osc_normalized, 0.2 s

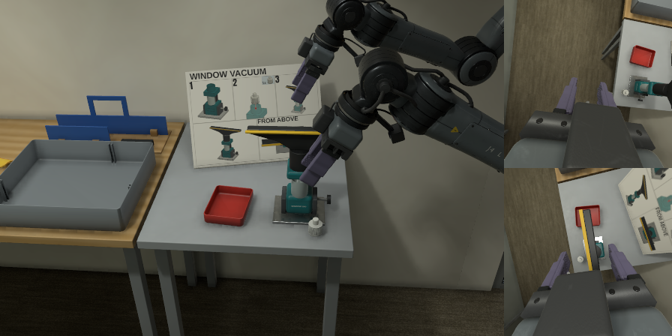R 647 -131 371, 45 0 -89, 0 -100 0, 75. L 619 223 381, 50 -2 -87, -4 -100 0, 41. Camera 633 968 878, 10 -83 -55, -99 -10 -3

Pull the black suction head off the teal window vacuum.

[0.000, 0.000, -0.114, 0.000, 0.000, 0.000, -0.60, 0.000, 0.000, -0.115, 0.000, 0.000, 0.000, 0.14]
